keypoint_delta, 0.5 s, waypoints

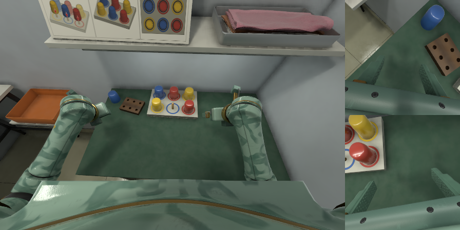R 202 475 297, -1 86 50, 100 -1 4, 110. L -331 486 299, -24 87 44, 87 -1 49, 70. Base. Head 0 58. Camera 605, 0 85 53, 100 0 0

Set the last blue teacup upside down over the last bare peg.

R505501497501500499501499498 L500500500 B500500500
